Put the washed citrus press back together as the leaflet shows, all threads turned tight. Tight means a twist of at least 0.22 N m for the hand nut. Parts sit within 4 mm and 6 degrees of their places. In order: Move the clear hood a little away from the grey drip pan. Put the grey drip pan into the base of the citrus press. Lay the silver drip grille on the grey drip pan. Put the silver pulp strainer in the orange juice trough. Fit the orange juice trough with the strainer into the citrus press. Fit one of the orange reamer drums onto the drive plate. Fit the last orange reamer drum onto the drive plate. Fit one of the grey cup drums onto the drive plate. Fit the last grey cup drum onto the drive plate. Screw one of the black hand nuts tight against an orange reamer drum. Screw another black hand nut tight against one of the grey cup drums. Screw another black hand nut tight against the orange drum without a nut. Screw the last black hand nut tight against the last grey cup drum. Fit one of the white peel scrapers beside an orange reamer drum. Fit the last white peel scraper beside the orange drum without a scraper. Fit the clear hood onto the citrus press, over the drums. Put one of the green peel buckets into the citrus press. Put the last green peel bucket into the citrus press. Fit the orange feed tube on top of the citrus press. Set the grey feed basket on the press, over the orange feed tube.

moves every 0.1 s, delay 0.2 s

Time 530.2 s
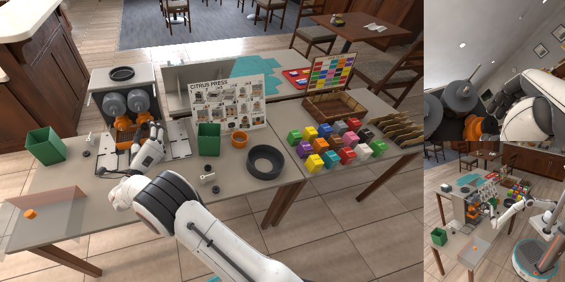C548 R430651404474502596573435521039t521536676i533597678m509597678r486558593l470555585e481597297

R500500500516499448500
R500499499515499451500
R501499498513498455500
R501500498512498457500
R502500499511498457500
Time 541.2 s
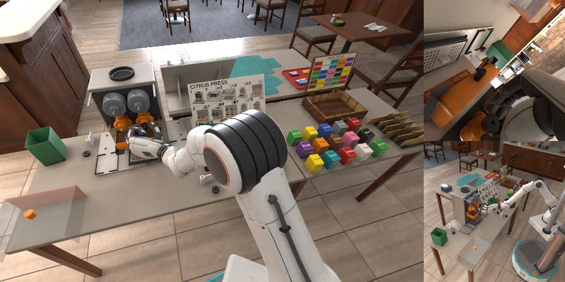C548 R429651404474497596411539477040t521536676i533597678m509597678r486557593l470555584e513555294

R500498499504501479500
R500499499504501479500
R500499498502500485500
hold
R501499499500501499500
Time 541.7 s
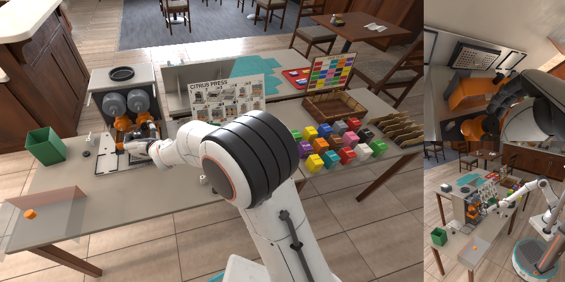C548 R429651404473499596437576483040t521536676i533597678m509597678r486557593l470555584e513552289

hold
R500499499
Ri500498499m500499500
Rt500504500i500494499m500495500
Ri500495500
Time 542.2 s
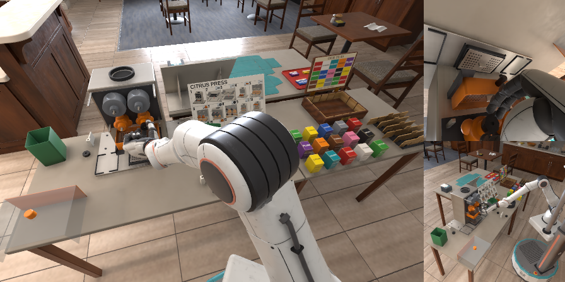C548 R429651404473500596439577483039t521536676i533596678m509597678r486557593l470555584e512552288

Rm500495500
Rt500503500i500497500m500495500
Ri500495500
Rt500498500i501500500m500495500
Rt501506499i499497499m500497499
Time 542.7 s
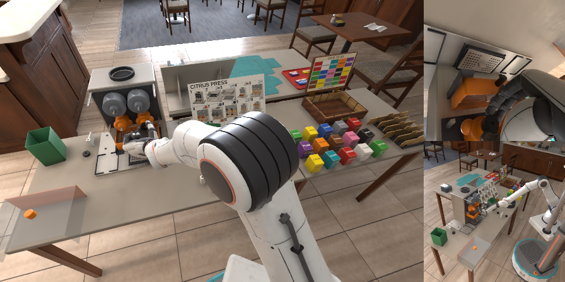C548 R429652404473500596439577483029t521540676i534590678m509589678r486557593l470555584e512552288

Rt502518495i498492497m500493496r500500496l500501497
Rt502526492i498488496m500489494l501500496
R501499499500500501500t502520495i499490497m500491496r500500496l501501496
R501499499498500507500t502519495i499489497m499490496r500500496l501501496
R502499499496500515500r499500496
R502499499495499520500t503521494i498488497m499489496r499501496l500501497
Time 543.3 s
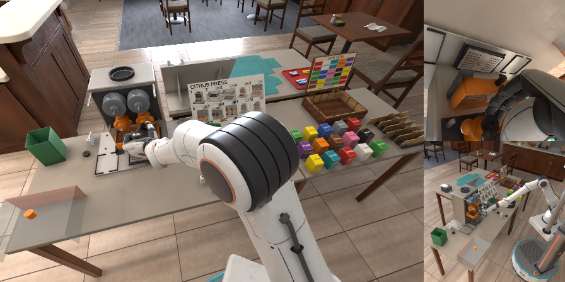C548 R429651404473500596435574482026t521542676i534590678m509588677r486557588l470557580e513552289

R501499499494499522500t503524492i498487496m500488495r500501496l500501497
R501499499494499524500t504528491i497485495m500486494r500501496l500501497
R501499499492499531500r500501496l500501497
R501500499490500538500t504529491i497484495l500501497
R501500499490500542500r499502498
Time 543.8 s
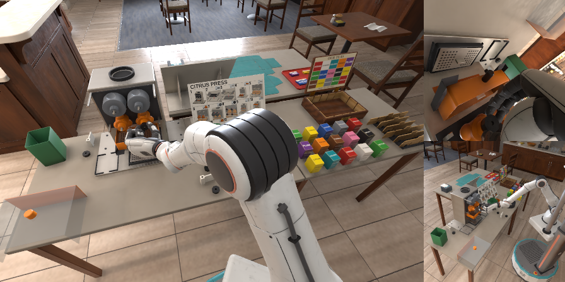C548 R429651404473501596410536475025t521543676i534589678m509588677r486558582l469558575e514555295

R501500499491499542500
R501500499491499543500
R501500499490500543500m499486495r500502499
R501500499490501543500
R501500499491501543500
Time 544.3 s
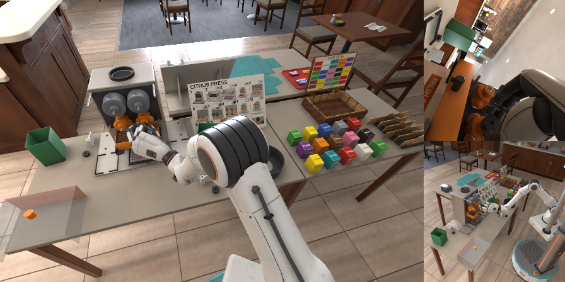C548 R429651404473502596414455476025t521543676i534589678m509588677r485560580l469559573e508571307

R500500499491501543500
R500500499491502542500
R500499499491502543500
R500499499490502545500
R500499499488502547500
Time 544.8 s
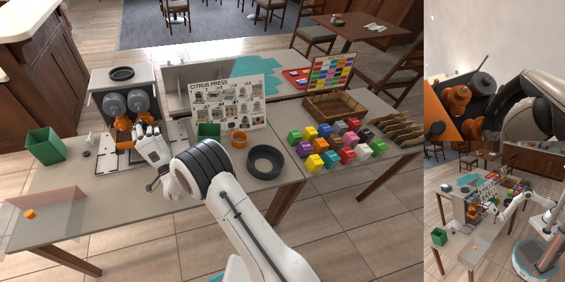C548 R430651404472501596473404494024t521543676i534590678m508587677r486561580l469559573e494590308

R501499499487502549500
R501499499487502550500
R501499499487502551500
R501499499486502551500
R501499499486501550500
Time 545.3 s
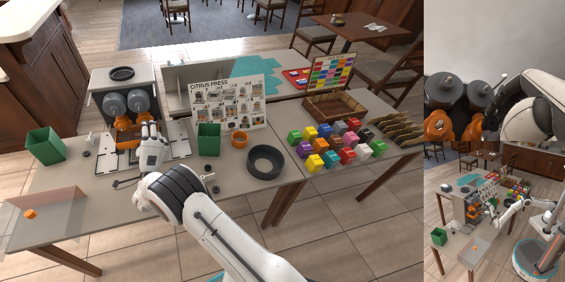C548 R430652404472500596560422517024t521542676i534589678m508587677r486561580l469559573e481599299

R501499499485501549500
R501498499485500549500
R501498499485500549500
R501498499485500548500
R501498499485499549500
